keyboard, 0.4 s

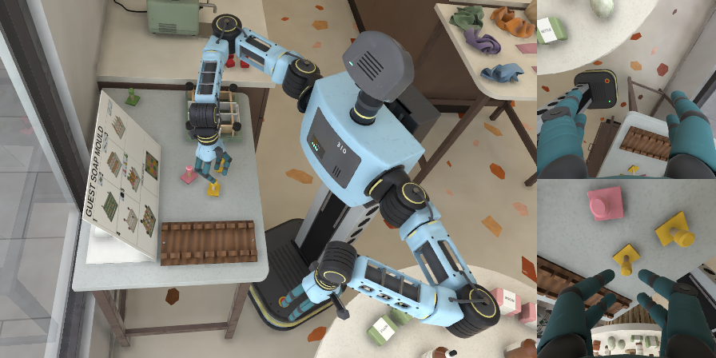R 1 1075 755, 20 96 -19, 70 0 72, 29, tips 19 -23 131, 19 23 131, -19 23 131, -19 -23 131. L 264 982 341, 0 100 0, -89 0 -46, 112, tips 19 66 131, 19 -66 131, -19 -66 131, -19 66 131. Base. Camera 2031, 13 81 57, 99 -16 0

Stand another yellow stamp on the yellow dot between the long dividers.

R> d10 f25 s11
